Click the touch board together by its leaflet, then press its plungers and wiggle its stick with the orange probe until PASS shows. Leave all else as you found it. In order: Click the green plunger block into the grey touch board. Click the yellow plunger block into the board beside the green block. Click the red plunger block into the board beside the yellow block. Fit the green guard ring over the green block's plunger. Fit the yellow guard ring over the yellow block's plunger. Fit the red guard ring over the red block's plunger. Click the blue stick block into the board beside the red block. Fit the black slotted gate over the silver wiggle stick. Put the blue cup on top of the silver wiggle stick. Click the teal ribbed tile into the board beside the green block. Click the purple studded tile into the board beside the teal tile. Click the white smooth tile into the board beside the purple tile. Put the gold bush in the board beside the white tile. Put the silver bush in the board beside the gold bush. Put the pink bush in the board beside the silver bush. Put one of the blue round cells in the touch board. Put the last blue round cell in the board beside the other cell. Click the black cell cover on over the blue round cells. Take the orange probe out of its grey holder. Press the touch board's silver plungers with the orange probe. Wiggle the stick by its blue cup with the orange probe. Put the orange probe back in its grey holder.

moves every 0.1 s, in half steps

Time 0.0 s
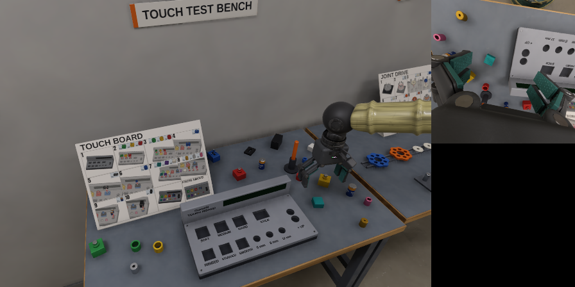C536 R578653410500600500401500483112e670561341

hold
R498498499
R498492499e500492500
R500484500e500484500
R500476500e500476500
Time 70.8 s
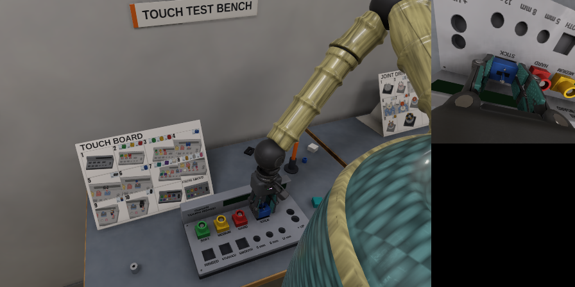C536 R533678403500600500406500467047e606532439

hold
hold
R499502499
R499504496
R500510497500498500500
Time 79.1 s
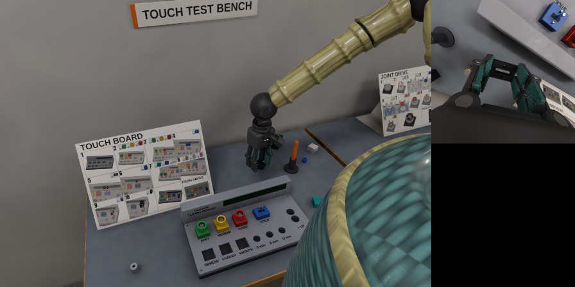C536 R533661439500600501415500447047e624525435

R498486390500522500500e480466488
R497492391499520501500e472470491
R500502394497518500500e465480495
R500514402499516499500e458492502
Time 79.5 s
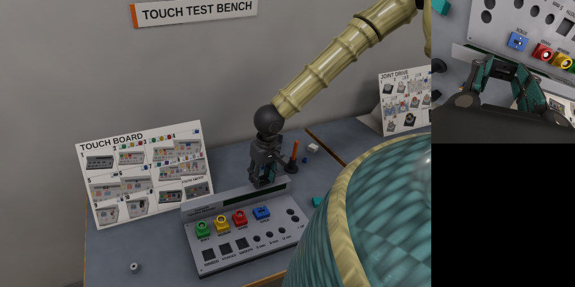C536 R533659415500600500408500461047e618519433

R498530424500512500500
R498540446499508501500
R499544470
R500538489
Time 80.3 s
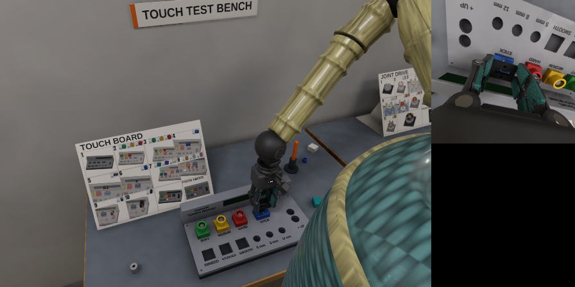C536 R533670403500600500406500467047e607524436

hold
R500504500
R500506500
R500512500e499512504
R500516500e496516507
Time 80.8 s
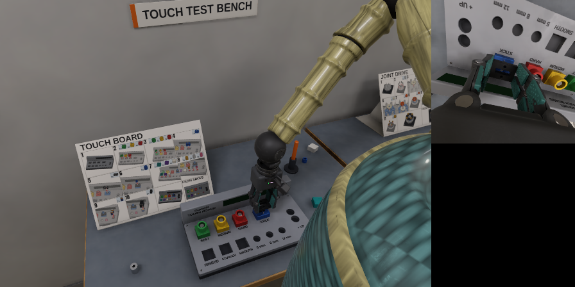C536 R533671403500600500406500467047e606525437

R500520500e493518507
R500520500e490516507
R499522499e490518507
R499520499e490516507
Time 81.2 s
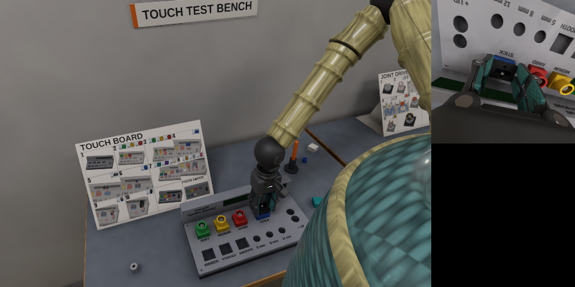C536 R533676403500600500406500467047e604529438

R501516499e494514506
R500518500e496516507
R500518500500500500500
hold
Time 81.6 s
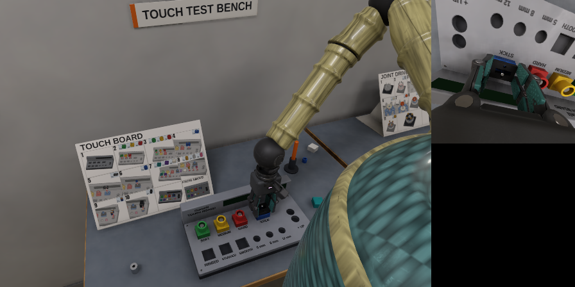C536 R533676403500600500406500467047e604529439

hold
R500506500
R500494500
R501484499
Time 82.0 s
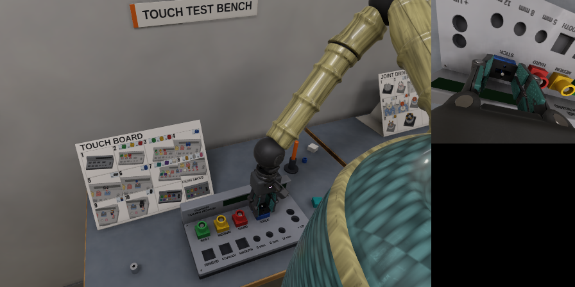C536 R533676403500600500406500467047e604529438

R500474497
R499470499
R500474500
R500486500
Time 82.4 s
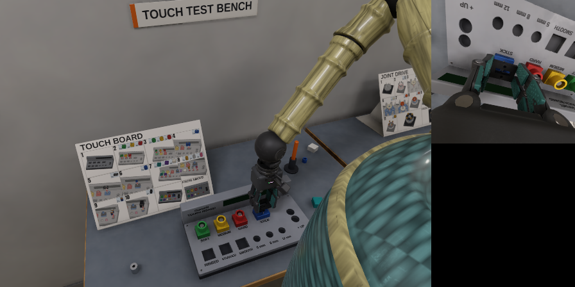C536 R533670403500600500406500467047e606524436

R500494500
hold
hold
hold
R499502501
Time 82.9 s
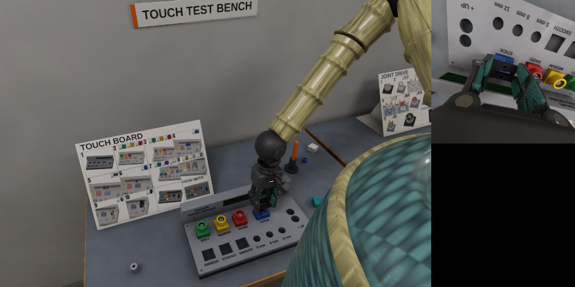C536 R533670403500600500406500467047e607523436

R499506501
R499510501
R500516500e499516507
R499520499e496520510
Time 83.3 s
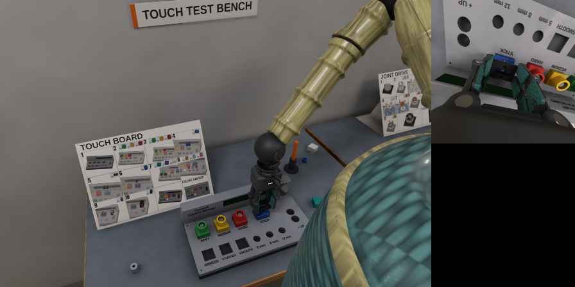C536 R533673403500600500406500467047e606525437

R499522499
R500522500
R500520500
R500516500
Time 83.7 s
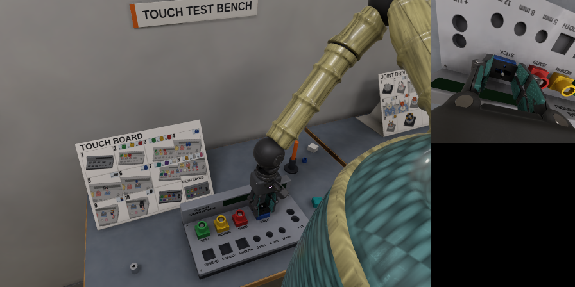C536 R533676403500600500406500467047e604529438

R500514500
hold
hold
hold
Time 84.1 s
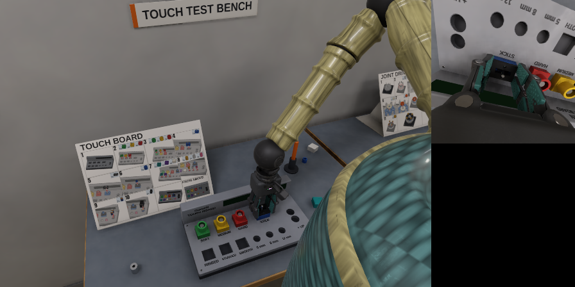C536 R533678403500600500406500467047e603530439

R497502500500500500510
R497502500500500500500
hold
hold
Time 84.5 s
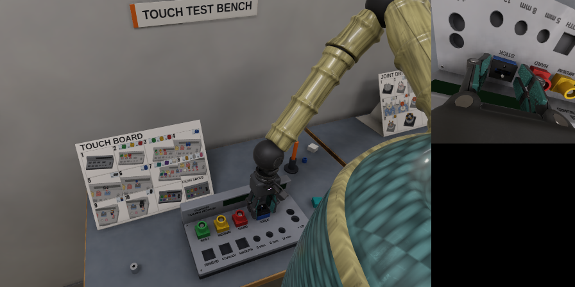C536 R533678403500600500406500467057e603530439

R501494499
R506470503
R513444510e541458479
R535432522e577452473
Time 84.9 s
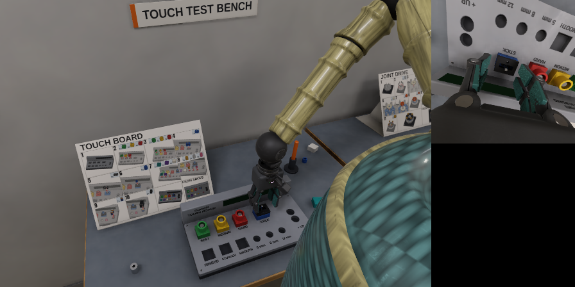C536 R535670405500600500406500467057e608525437

R558436536e602456467
R573450549e615468466
R581466555e619484465
R586476559e618496463
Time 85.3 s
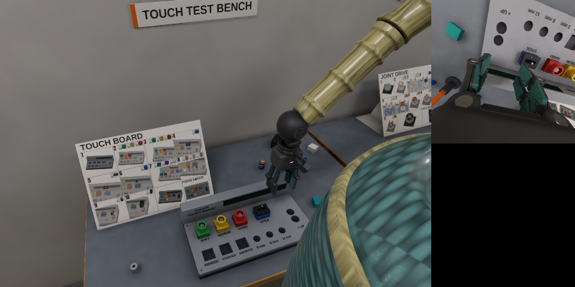C536 R551661415499600500406499467057e632518429

R586482562e612504463
R584488563e601510463
R584496566e595516463
R581500569e588522464
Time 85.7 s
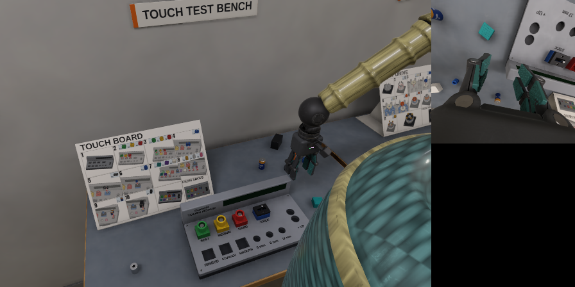C536 R568658429499600500406498466057e656521421

R581502572e578524466
R577506573500500497500e567526471
R573510577e554528478
R567516583e541528485
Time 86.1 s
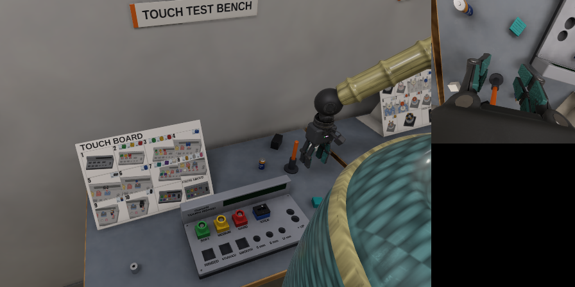C536 R584660445499600499406499466057e672527414

R563522584e527528493
R553528588e511528506
R540532590e493528518
R522542591e473528532
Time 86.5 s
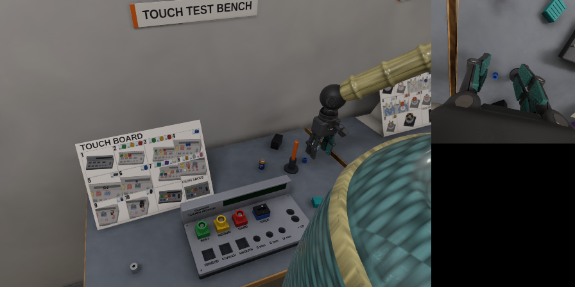C536 R595666464499600499406499466057e676533415

R503550586e456530543
R486552572e444528549
R477552556e444526546
R478544535
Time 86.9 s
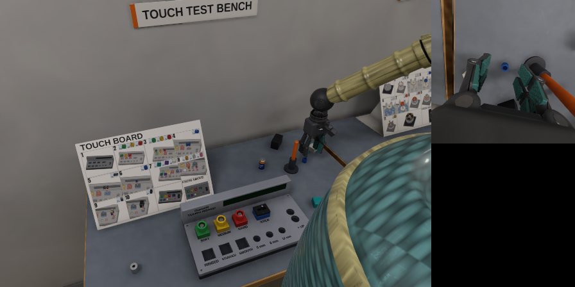C536 R592678479500600499406500466057e666540424

R484534518
R491520506
R496508501
hold
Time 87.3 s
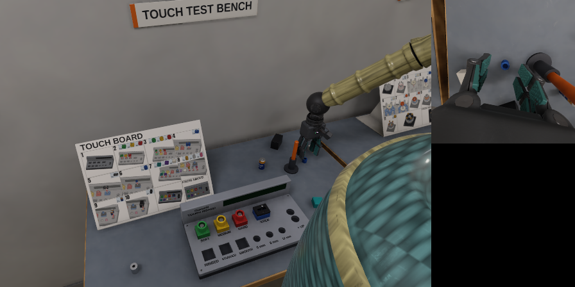C536 R591682480500600500406500466057e661542428

hold
R499500499
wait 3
R497516494500500500477
R494534491
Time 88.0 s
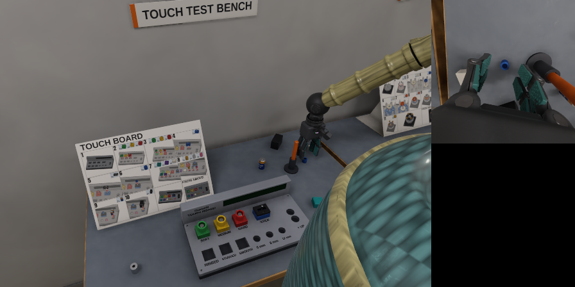C536 R590683480500600500406500466051e660542428

R494538494e486520514
R497530500
R500516497
hold
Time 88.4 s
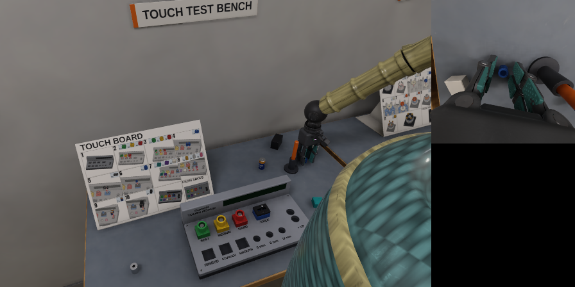C536 R590690479500600500406500466034e658545431

R499498499
hold
R500500500500500500465
hold
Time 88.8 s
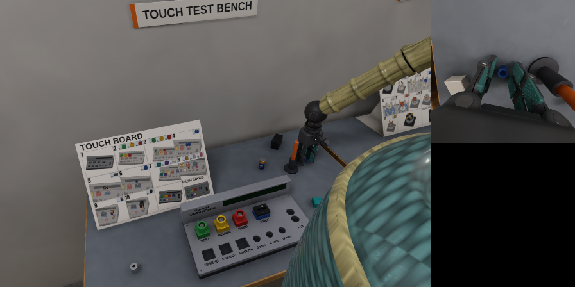C536 R590690479500600500406500466034e658545431

R499498499
hold
R499494499
R500468497
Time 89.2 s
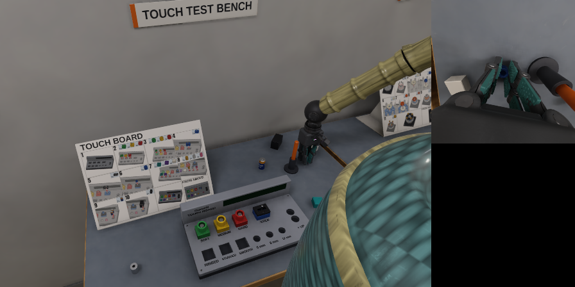C536 R590689479500600500406500466016e658545431

R500440492e527472476
R502418470e543464464
R505412448e549456455
R504418429e549454452
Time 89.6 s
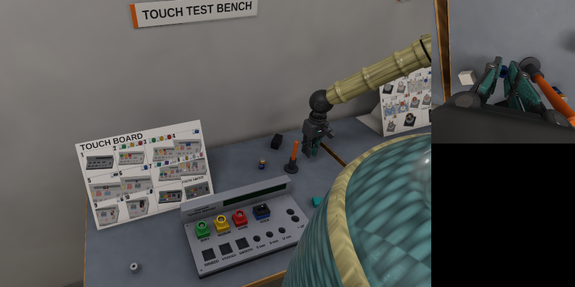C536 R591674474499600501406500466015e667537423

R498430415e544462454
R491442408e537466458
R486450402e526466464
R476460398e513470473
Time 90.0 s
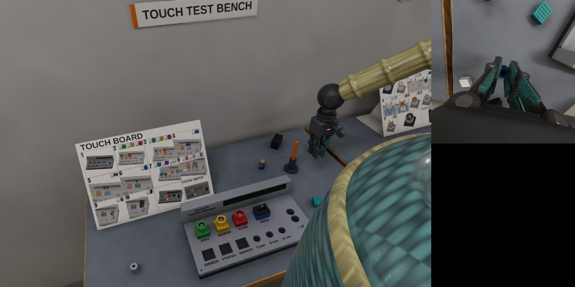C536 R589661454499600501406500466015e675529413

R467468398e500472483
R457474399e484472496
R446482402e467470510
R436490406e445470523
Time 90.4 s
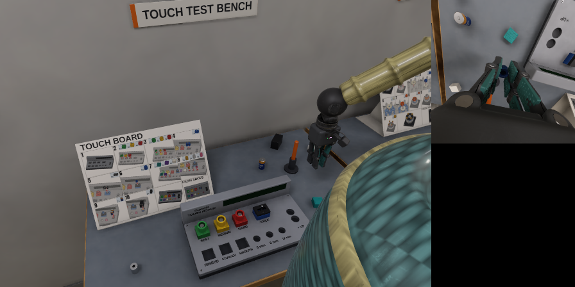C536 R580655433500600501406500467015e672522412

R429496413e429472533
R420502421500500500500e412476541
R415508427e395482547
R409516435e382490551
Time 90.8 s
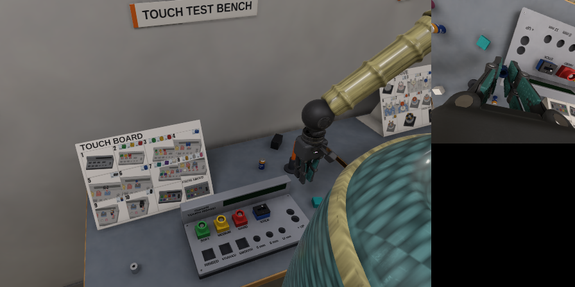C536 R564655416501600501406501467015e652516421

R400520444e371494551
R400526452e369506547
R400530461e372516541
R414534472e391522534
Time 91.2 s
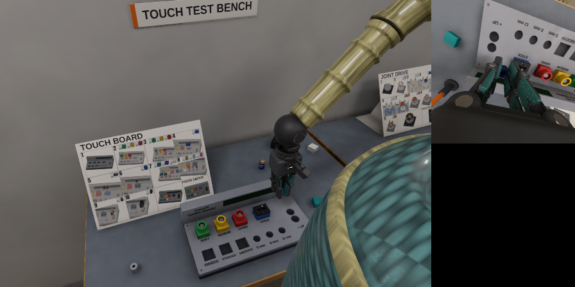C536 R544660405501600500406501467015e623517431

R429534482
R453534490
R476532495500500503500
R492520500
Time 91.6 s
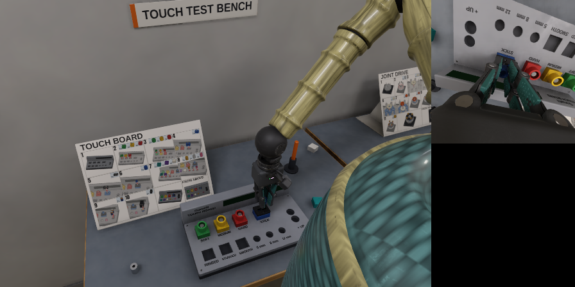C536 R533667403501600500406501467015e608521435

R497508500
R499502499
hold
hold
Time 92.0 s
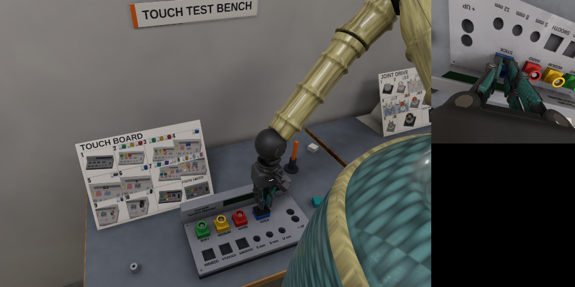C536 R533668403500600500406500467015e607522435

hold
R500506500
R499510499
R499514499
